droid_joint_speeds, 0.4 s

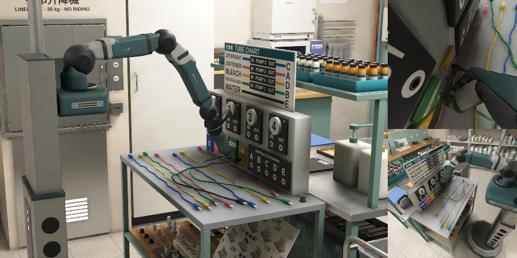R joints -4 74 77 7 112, 703 70 56, 46 59 -66, -1 -74 -67, 1, tips 14 36 124, 16 60 125, 7 45 62. Torso joints 880. Camera -388 -2023 707, 40 89 -22, 91 -41 0

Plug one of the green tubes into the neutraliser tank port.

[0.00, 0.01, -0.03, 0.02, 0.00, 1.00, 0.003, 0.001, 0.001, 0.000, 0.000, 0.000, 0.000, 0.000, 0.000, 0.000]
